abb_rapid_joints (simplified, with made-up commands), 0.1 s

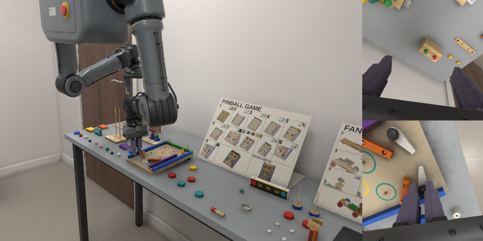R joints 0 16 -61 99 -31 -82 18, 206 5 50, 7 0 -100, -96 26 -7, 13. L joints -3 4 4 120 4 -104 19, 434 302 251, 22 7 -97, -43 90 -3, 94. Torso joints 616. Base. Camera -486 -938 536, 68 67 -28, 71 -71 3
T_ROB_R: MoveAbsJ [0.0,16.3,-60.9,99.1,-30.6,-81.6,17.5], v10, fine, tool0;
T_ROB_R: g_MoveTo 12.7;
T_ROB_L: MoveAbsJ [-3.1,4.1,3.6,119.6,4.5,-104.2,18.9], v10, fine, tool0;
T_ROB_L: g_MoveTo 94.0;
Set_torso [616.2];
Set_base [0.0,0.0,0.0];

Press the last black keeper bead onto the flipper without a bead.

T_ROB_R: MoveAbsJ [0.6,16.4,-61.6,98.4,-30.2,-80.9,17.6], v30, fine, tool0;
T_ROB_R: g_MoveTo 0.0;
